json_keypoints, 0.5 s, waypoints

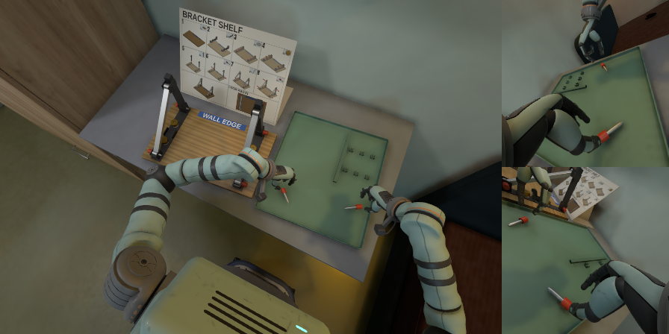R 548 -183 58, -8 11 -99, 81 59 0, 16, tips 13 19 104, 13 59 105, 5 37 62. L 488 61 57, -10 -11 -99, -75 66 0, 16, tips 12 -20 104, 13 -59 106, 6 -37 62. Base. Camera 235 5 833, 31 22 -92, 46 -89 -5
{"right": {"points": [557.7, -196.2, 176.8, 533.5, -193.4, 57.9, 562.8, -172.0, 58.0], "thumb": [12.9, 19.2, 104.3], "index": [13.0, 59.4, 105.3], "middle": [5.3, 36.7, 62.0]}, "left": {"points": [500.5, 74.3, 175.9, 474.7, 72.6, 57.4, 501.3, 49.2, 57.2], "thumb": [12.4, -19.8, 104.3], "index": [13.1, -59.0, 105.6], "middle": [5.6, -36.9, 62.0]}, "base": [0.0, 0.0, 0.000]}

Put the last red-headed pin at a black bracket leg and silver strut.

{"right": {"points": [553.1, -195.2, 137.3, 528.8, -191.7, 18.5, 559.1, -171.0, 18.5], "thumb": [13.1, 18.9, 104.4], "index": [13.0, 58.8, 105.3], "middle": [5.2, 36.9, 61.8]}, "left": {"points": [494.8, 71.5, 135.9, 472.2, 73.0, 16.7, 498.1, 48.9, 16.8], "thumb": [12.5, -19.7, 104.3], "index": [13.0, -59.1, 105.6], "middle": [5.6, -36.9, 62.1]}, "base": [-0.1, 0.0, 0.000]}
